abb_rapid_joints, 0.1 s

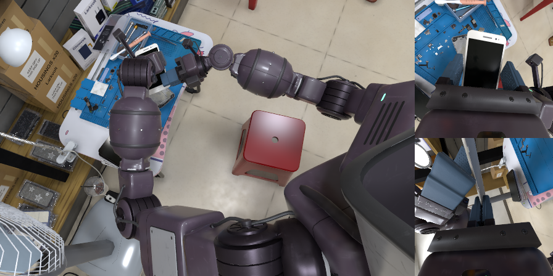R joints 84 11 -31 69 86 -42 -155, 761 222 215, 11 97 -22, -3 -22 -98, 2. L joints 65 42 -4 102 36 -74 -155, 827 249 227, 57 -23 -79, -10 -97 22, 76. Torso joints 20. Camera 336 277 1017, 26 -11 -96, -41 -91 0
T_ROB_R: MoveAbsJ [84.1,10.8,-30.5,68.9,85.8,-41.8,-155.3], vmax, fine, tool0;
T_ROB_R: g_MoveTo 2.1;
T_ROB_L: MoveAbsJ [65.1,41.8,-4.1,101.9,36.5,-74.4,-154.8], vmax, fine, tool0;
T_ROB_L: g_MoveTo 75.8;
Set_torso [19.7];

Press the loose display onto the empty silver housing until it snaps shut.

T_ROB_R: MoveAbsJ [84.1,10.8,-30.5,69.0,85.7,-41.7,-155.3], vmax, fine, tool0;
T_ROB_R: g_MoveTo 24.1;
T_ROB_L: g_MoveTo 65.8;
